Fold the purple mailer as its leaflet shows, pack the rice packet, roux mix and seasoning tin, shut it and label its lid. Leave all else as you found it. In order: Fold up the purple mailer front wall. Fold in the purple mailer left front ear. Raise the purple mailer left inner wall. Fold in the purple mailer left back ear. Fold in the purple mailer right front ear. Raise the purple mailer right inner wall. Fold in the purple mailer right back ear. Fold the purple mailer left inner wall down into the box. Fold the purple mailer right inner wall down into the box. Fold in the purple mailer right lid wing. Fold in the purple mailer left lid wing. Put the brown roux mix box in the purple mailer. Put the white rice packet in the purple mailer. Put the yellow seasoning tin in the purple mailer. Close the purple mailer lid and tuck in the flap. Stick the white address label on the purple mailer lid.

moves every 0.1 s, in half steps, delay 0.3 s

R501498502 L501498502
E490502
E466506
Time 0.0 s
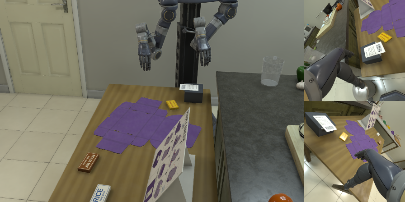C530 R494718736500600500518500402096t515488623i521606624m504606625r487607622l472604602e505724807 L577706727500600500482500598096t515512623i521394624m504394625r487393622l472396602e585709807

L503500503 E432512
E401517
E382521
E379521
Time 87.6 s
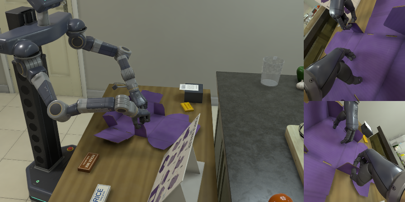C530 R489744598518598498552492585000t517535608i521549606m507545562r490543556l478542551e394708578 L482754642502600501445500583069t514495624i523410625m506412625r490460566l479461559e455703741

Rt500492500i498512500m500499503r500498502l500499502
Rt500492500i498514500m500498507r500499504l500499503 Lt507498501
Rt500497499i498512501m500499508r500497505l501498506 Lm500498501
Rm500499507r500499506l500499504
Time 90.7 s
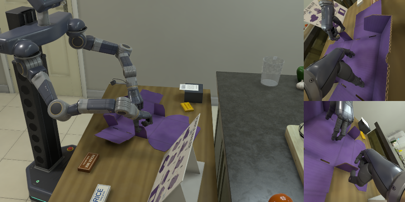C530 R491744594517598499557491582013t517527607i518567608m507543574r490540566l479540560e395707578 L475751640502600500476500597096t515509624i524398625m506397626r490460566l479461559e456699743

Ri500495500 L479502496500532500500e502504484
Rt500502500i500495500 L484514498500522500500e499510487
Rt500501500i501495500 L491526499500510500500e496514491
Rt500502500i501495500 L496532500
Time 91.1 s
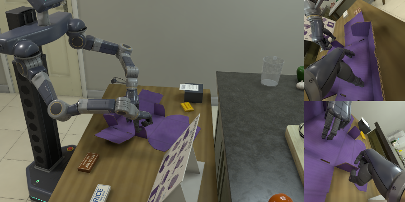C530 R491744594517598499557491582008t517530607i518563608m507543574r490540566l479540560e395707578 L470751639502600500503500600096t515509624i524398625m506398625r490460566l479461559e457699741

Rt500503500i501495500 L499532503
Rt500504500i500495500 L498532505
Rt500504500i500495500
Ri500496500 L500530506505502502500t501498501m500498502
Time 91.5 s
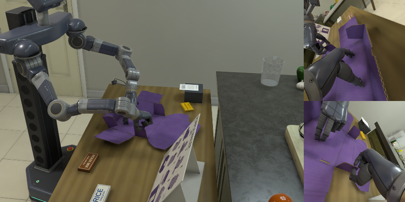C530 R491744594517598499557491582003t517532607i519558608m507543574r490540566l479540560e395707578 L468754638502600498513502599096t515509624i524398625m506398624r490460566l479461559e456701739

Rt500500499i500499499r500500499
Rt501503497i501496497m500500498r500500498l500500498 Lt501497501
Rt501506495i501494495m500500497r500500497 Lt500497501m500497503
Rm500500497r500500497l501500497 Lt500497501
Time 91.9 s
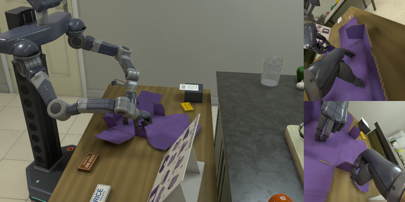C530 R491744594518598499557491582000t517536607i519552608m507543574r490540566l479540560e395707578 L468754637502600497513502599096t515510624i524398625m506399624r490460566l479461559e456701739

R502500499t501506497i501494497m500500497r500500497 Lt500496501
Rt501505498i501496498m500500497r500500497l501500498 L498532505m500497502
R501500497m500500497r500500497l500500498
Rm500500497r500500497l500500498 Lm500496502
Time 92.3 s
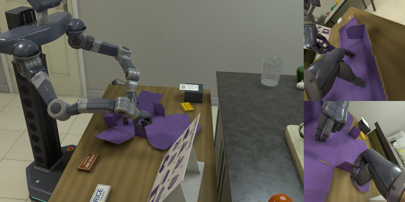C530 R491744594517598498557491582000t518536605i519551607m507543571r490540564l479540558e395707578 L468754637502600497514503599096t515510624i524398625m506399625r490460566l479461559e456702739

Rm500500497r500500497l500500498 Lt500495501
hold
R492496501498500501500m500500497r500501498l500501498
R480490504495500498500 Lt500495502m500495501
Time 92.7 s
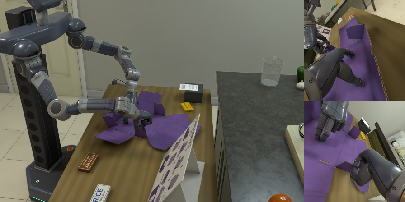C530 R491744594518598499557491582000t518537606i520551607m507543568r490540560l479540555e395707578 L468754638502600497514503599096t515510624i524398625m507399625r490460566l479461559e456702739

R470488510494504496500
R467490516494508496500m500501499r499501499l500501498e462522485 Lt499494502m499495501
R470494523494512496500e461522488
R473498528492518497500i501495497r499501499
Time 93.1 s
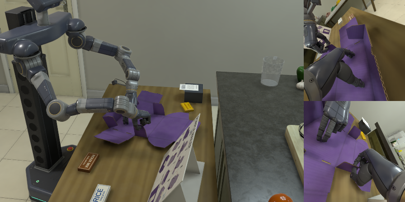C530 R489743595518598497557492582000t518537606i520551607m507543564r491541558l479541553e393708577 L469754638502600496514503599096t515510624i524398625m507398626r490460566l479461559e456702740

R474502532492520497500t501506497i501494496m500501499r500501499 Lt501496501
R475508534492522497500t502507497i501492496 Lm498497501
R477512533492522497500t502508496i501491495r500502499
R479518533492522497500t503509495i501490494 Lm497497501
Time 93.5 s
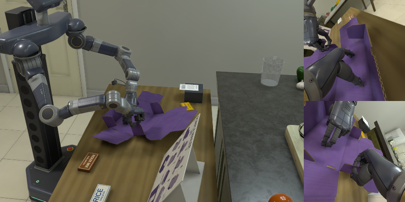C530 R483742598521597489564495576000t517537606i520552608m507544563r490541557l478542551e384713575 L468754637502600497514503599095t514508624i524398625m507397625r490460566l479461559e456702739

R481524532492524497500t504511495i502490493 Lt502496501
R482528531491524499500 Lt502497501m497498501
R484532528491520499500i502490493 Lm497498501
R484538524491516499500t505511494 Lt503497501
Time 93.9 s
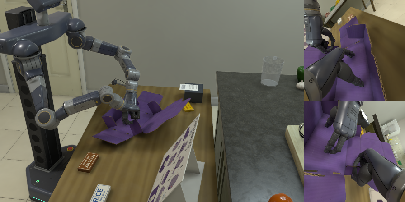C530 R478743605522595480576496565000t515537606i520551608m507545562r490543556l478542551e379719577 L468754637502600497514503599095t514508624i524398625m508397625r490460566l479461559e456702739

R488532513494512500500 Lm496499501
R493524505
Lt504498501
hold
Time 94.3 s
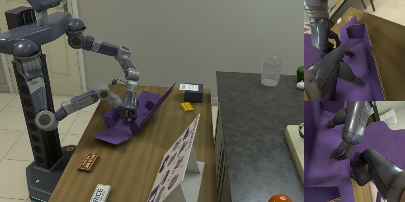C530 R475747610521593470585498553000t515537606i519551608m507546561r490543556l478542551e376724581 L468754637502600497514503599095t514507624i524398625m507396625r490460566l479461559e456702739

hold
R501508491504496505500 Lt505499500m497500501
R502500484507490506500
R504492477509486505500
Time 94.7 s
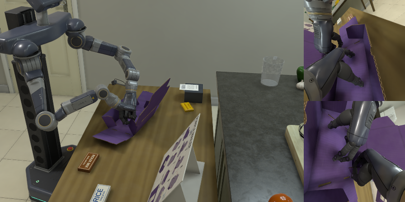C530 R474748611521592468586499551000t515537606i519551608m507546560r490543556l478542551e376725582 L468754637502600497515503599095t513508624i524398625m506397625r490460566l479461559e456702739

R506486472510480504500t506510495e498478473 Lt506498501
R508484467512476504500 Lt506498501
R509486464512474504500 Lm497500502
R511490463513472505500
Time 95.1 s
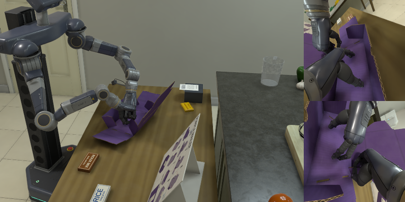C530 R474747609521594473583498556000t515537605i519551608m507545562r490543556l478542551e376724580 L468754637502600497515502599096t514509624i524398625m506397625r490460566l479461559e456701739

R513492462511474506500 Lt506498500
R513494464509478505500 Lm497501502
R512498471509482505500t504509496 Lt507497500
R508500484505488502500t501504498i501495496 Lt506496501
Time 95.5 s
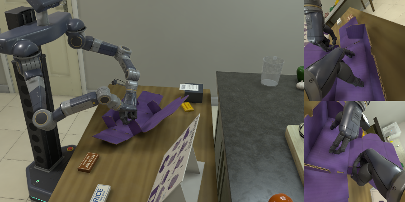C530 R475742603522597486570495571000t516537605i519552608m507545562r490543556l478542551e377718574 L468754637502600497515502599096t514508624i524398625m506397625r490460566l479461559e456701739

R504500494t499500500i500501500
R501500497500498500500t500498500i500502500 Lm498503502
Rt500497500i500503500 Lt504495501m499503502
Rt500495501i499504500
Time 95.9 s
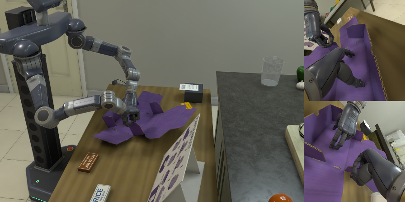C530 R477741598520598494560493580000t517537605i519552609m507545562r490543556l478542551e381714573 L468754637502600497515503599096t516510623i524398625m505396625r490460566l479461559e456702739

Rt500491501i499511500m500499503r500498502l500499502 Lm499504502
Rt500491501i498512500m500498507r500499503l500499503
Rt500495500i499509499m499499508r500498507l501498506 Lm499505502
Rm499499507r500500505l500499504 Lt503496501
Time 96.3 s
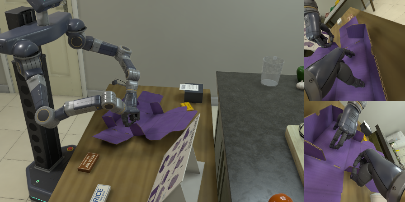C530 R477741598520598494559493580000t517535605i519555608m507545562r490543556l478542551e381713573 L468754637502600497515503599096t516509623i524398625m505396625r490460566l479461559e456702739

Rm500500505r500499503 Lm500506502
Rm500500504r500500502l500500502
Rr500500502 Lm500507502
Rr500500502
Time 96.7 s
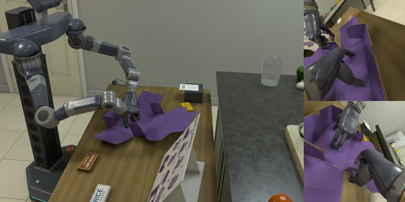C530 R477741598520598494559493580013t517527606i517566608m506543570r490541562l479540556e381713573 L468754637502600497515503599096t516509623i524398625m506395625r490460566l479461559e456701739

Rr500500502l501500502 Lt502495501
Lm500507502
Rr500499501
Rr500499501 Lm500508502
R509500496
R523500488499498503500i500499500 Lt501495501m500509502
R532498483497496503500t501504500i501495500
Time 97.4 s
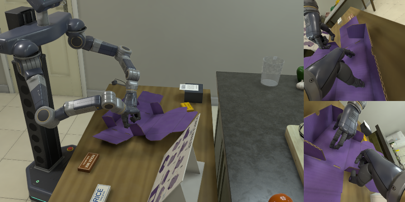C530 R477741598520598494559493580013t517527606i517567608m506543574r490541565l479539559e381713573 L468754637502600497514503599096t516510623i524398625m506396625r490460566l479461559e456702739

R534498482496496502500
R528502484496496502500i501495500 Lm500509502
R521512489t500503500i500495500 Lm500510502
R512514493i500495500
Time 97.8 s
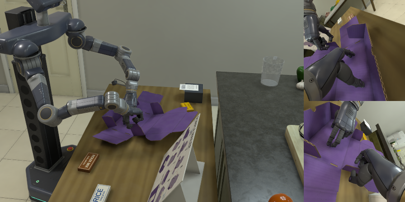C530 R481741596519598493558494581011t517528606i517566608m506543574r490540566l479539559e385710573 L468754637502600497514503599096t516510623i524398625m506396625r490460566l479461559e456702739

Rt500502500i500495500 Lt500495501
Rt500503500i501495500 Lm500511502
Rt500503500i501495500
Rt500503501i501495500
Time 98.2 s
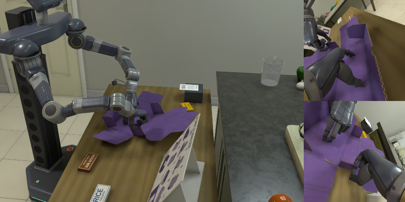C530 R486742593518598492556496582004t517532606i518559608m506543574r490540566l479539559e390708574 L468754637502600497514503599096t516510623i524398625m506396625r490460566l479461559e456701739

Rt500503501i500496500 Lm500511502
Rt500503500 Lm500512502
Rt501503497i501496497
Rt502512492i503488491m500500497r500500497l500500498 Lt500494501
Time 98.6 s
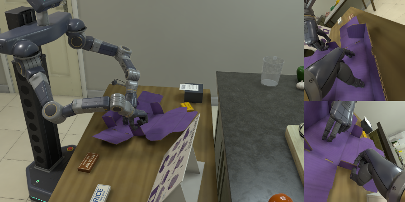C530 R486742593518598492556496582000t517535606i519553608m506543574r490540566l479539559e390708574 L468754637502600497514503599096t516510623i524398625m506396625r490460566l479461559e456702739

Rt503519487i505481485 Lm501512503
Rt503520486i505480484m500500497r500500497l501500497
Rt503521486i505479484m500500497r500500497 Lm501513503
R499500498498500501500m500500497r500500497l501501498 Lt499495501
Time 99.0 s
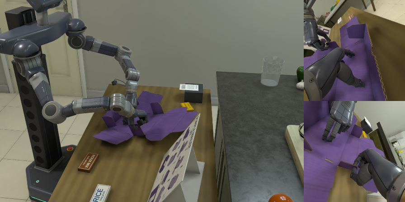C530 R486742593518598492556496582000t518537606i519552608m506543574r490540566l479539559e390708574 L468754637502600497514503599096t515510623i524398625m506397625r490460566l479461559e456702739

Rm500500497r500500497l500500498 Lm500514502
Ri505479483m500500497r500500497l500500498
Lm499515502
R495498504497506499500i505479482m500500497r500501497l500501498e488500492
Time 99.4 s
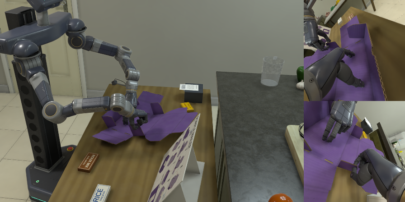C530 R486743593518598492556496583000t518538606i519552608m506544569r490540562l479540556e390708574 L468754637502600497514503599096t515509623i524398625m507396625r490460566l479461559e456702739

R486496514497514497500
R481496521494520496500m500500497l500501498
R476500525494522496500 Lm499515502
R476504527493524494500m500501498r499501499l500501499
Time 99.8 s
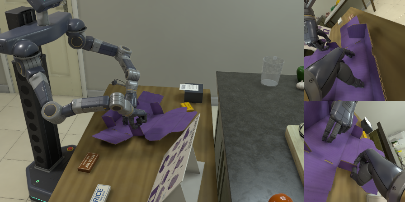C530 R485742594519598491558497581000t518538606i519552609m506544566r490541558l479540553e389708574 L468754637502600497514503599096t515510623i524398625m507397625r490460566l479461559e456702739

R477508529491524495500 Lt501494501
R479514528492524497500
R479518528492524497500m500501500r500502499 Lt502494501m498508502
R479524528492524497500
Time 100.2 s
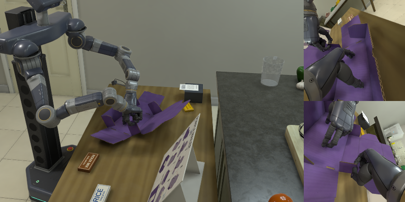C530 R480741599521596482570498571000t516538606i519552609m506544563r490541557l478541552e382713573 L468754637502600496514503599096t513510623i524398625m507401625r490460566l479461559e456702739

R479528528492524497500t505519488i505479481 Lm499504502
R480532525493520499500 Lt502495501m499503503
R481534523496516500500 Lm499501503
R487528516496510502500 Lm499500503
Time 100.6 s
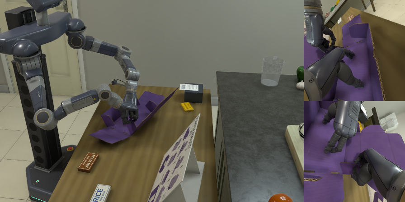C530 R476743604521594472582498557000t516539604i519552609m506545563r490543556l478542551e378718575 L468754637502600497514503599093t514509623i524398625m506404625r490460566l479461559e456702739

Lm499499502
Lm500498502
Lm500497502
Lm501497502
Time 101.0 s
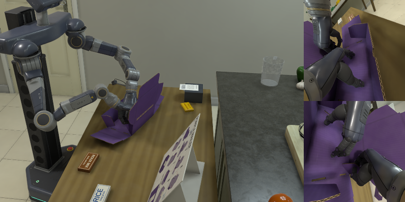C530 R473746608519592467588499548000t517538605i519551608m506545563r490543556l478542551e375723579 L468754637502600496514503599093t516509623i524398625m505403626r490460566l479461559e456702739

Lm501497502
Lm502497501
hold
Lt499496500
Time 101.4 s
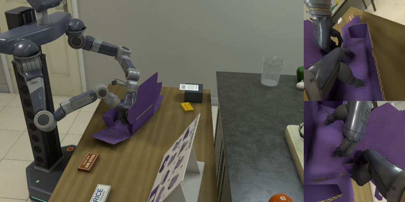C530 R473747608519592467588499548000t517538606i519551608m506545563r490543556l478542551e375723579 L469754637502600497513503599095t516508623i524398625m505400626r490460566l479461559e456702739

hold
Lt498496500
Lt498496501m502505502
Lt498496501m502507502
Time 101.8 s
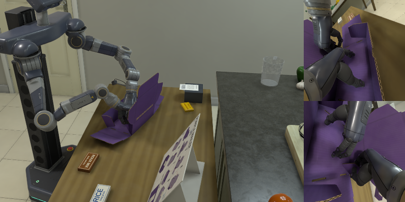C530 R473747608519592467588499548000t518537606i519551608m506545563r490543556l478542551e376723579 L469754637502600498513502599096t516508623i524398625m505394625r490460566l479461559e456701739

Lm502508502
Lm502509502
Lm501510502
Lt499493501m501510502
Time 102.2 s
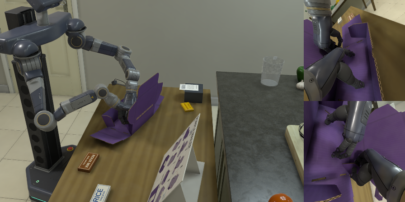C530 R473747608519592467588499548000t518537606i519551608m506545563r490543556l478542551e376723579 L468754637502600497513502599096t515511622i524398625m506393625r490460566l479461559e456701739

Lm500510502
Lm500511502
hold
Lt500494502m500510503
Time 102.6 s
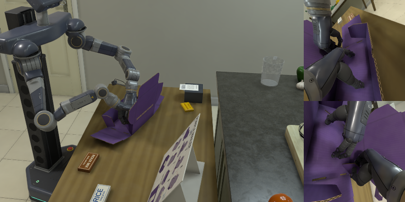C530 R473747608519592467588499548000t517537606i519551608m506545563r490543556l478542551e376723579 L468754637502600497513502599096t514511622i524398625m507395625r490460566l479461559e456701739

Lt501494502
Lm499508503
Lt502494501
hold
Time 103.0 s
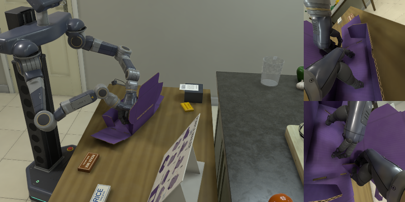C530 R473747608519592467588499548000t517537606i519551608m506545563r490543556l478542551e376723579 L468754637502600497514502599096t513510623i524398625m507398625r490460566l479461559e456701739

hold
hold
Lm499507502
Lt502497500
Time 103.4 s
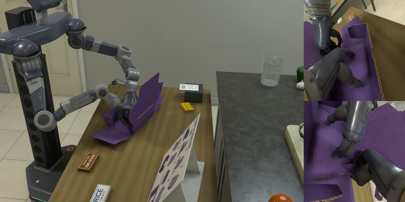C530 R473747608519592467588499548000t517537606i519551608m506545563r490543556l478542551e376723579 L468754637502600497514503599095t514508623i524398625m507398625r490460566l479461559e456702739

hold
R500510500 L499528507t502489503i500506500m499508501
R500514500 L499510507t501490502m500506500
R500518500 L501486508505498502500m500505500
R499518498 L508460514503490501500t501494500i500504500e509474511
L515436520501482502500t500498500i500504500m500505500e509462522
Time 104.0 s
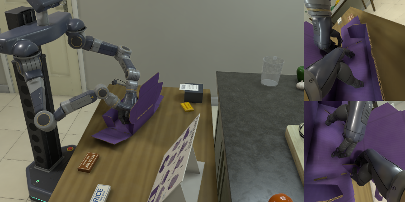C530 R473747608519592467588499548000t516537606i519551608m506546562r490543556l478542551e375723579 L468754637502600498514502599092t514507623i523401626m506398625r490460566l479461559e456701739

L522424532502474504500t500496500m500504500r500500499e506460530
L529422538501468508500t501486501i500507501m500508500r500500497l500500498e503460533
L528432542500468511500t500497500i500502500m500502500r500499500l501500500
L528446547499470513500t500504499i500499500r500500501l500500501
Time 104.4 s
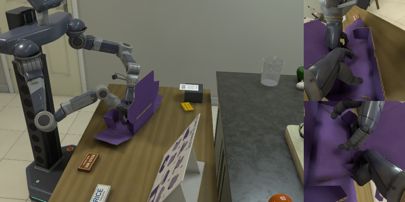C530 R473748608519592467588499548000t516537606i519551608m506546562r490543556l478542551e375723579 L471744641501600500505500600077t515499625i523407625m506405625r490460566l479461559e457697742

L528466558497472519500i500497499m500498500
L530484568496472523500e476504551
L530496574495474524500t500502500e469512552
L529500577493476525500e465516551
